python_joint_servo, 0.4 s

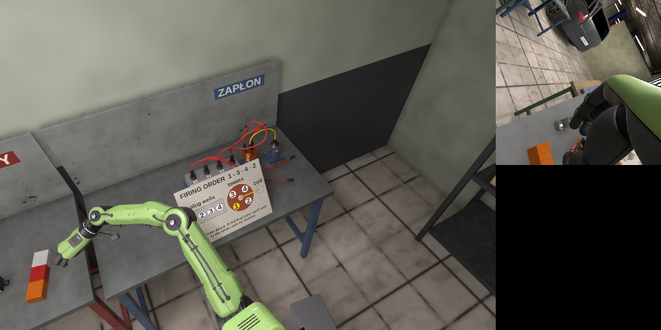R joints -26 118 63 40 80, 576 -571 287, 48 -20 -86, 75 60 27, 28, tips 15 25 124, 23 68 125, 6 69 125, -10 40 66. Torso joints 637. Base. Camera 125 118 1348, -21 -63 -75, -95 33 -1
arm.servo_j([-0.447, 2.057, 1.101, 0.703, 1.404])
arm.gripper.move(0.028)
arm.move_thumb(0.015, 0.025, 0.124)
arm.move_index(0.023, 0.068, 0.125)
arm.move_middle(0.006, 0.069, 0.125)
arm.move_ring(-0.010, 0.040, 0.066)
torso.move(0.637)
base.move(0.000, 0.000, 0.000)

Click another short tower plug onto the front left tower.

arm.servo_j([-0.451, 2.059, 1.099, 0.702, 1.405])
arm.move_thumb(0.015, 0.025, 0.125)
arm.move_middle(0.006, 0.068, 0.125)
arm.move_ring(-0.010, 0.040, 0.065)
base.move(-0.130, -0.009, 0.149)
